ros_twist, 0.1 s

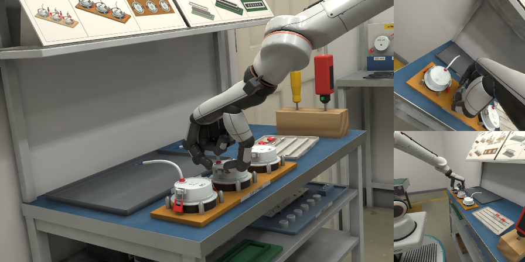R 503 243 59, 10 -2 -99, 97 24 9, 11, tips 24 43 155, 25 90 156, 9 62 105, -14 57 94, -31 56 84. Base. Camera -223 966 372, 72 -66 -22, -69 -72 -9

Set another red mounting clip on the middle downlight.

twist: {linear: {x: -0.020, y: -0.046, z: -0.003}, angular: {x: 0.22, y: -0.01, z: -0.01}}
gripper: {position: 0.012}
thumb: {thumb_x: 0.000, thumb_y: 0.000, thumb_z: 0.000}
index: {index_x: 0.000, index_y: 0.000, index_z: 0.000}
middle: {middle_x: 0.000, middle_y: 0.000, middle_z: 0.000}
ring: {ring_x: 0.000, ring_y: 0.000, ring_z: 0.000}
little: {little_x: 0.000, little_y: 0.000, little_z: 0.000}
cmd_vel: {linear: {x: 0.000, y: 0.000}, angular: {z: 0.00}}
